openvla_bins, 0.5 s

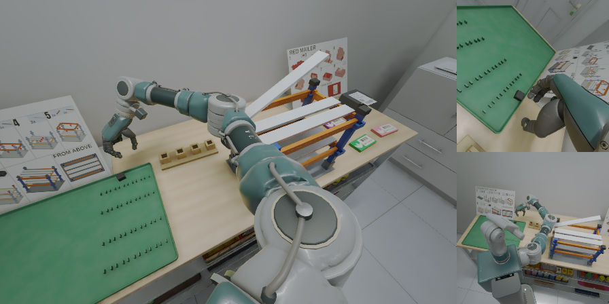R -371 -6 648, 0 68 74, -79 46 -42, 39, tips 15 20 124, 24 73 125, 7 74 125, -10 40 66, -21 39 59. Base. Head -56 48. Camera 1444, 0 -67 -74

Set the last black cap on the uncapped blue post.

97 181 139 127 124 125 103 128 128 128 128 128 128 128 128 128 128 128 128 128 128 128 128 128 128 128 128
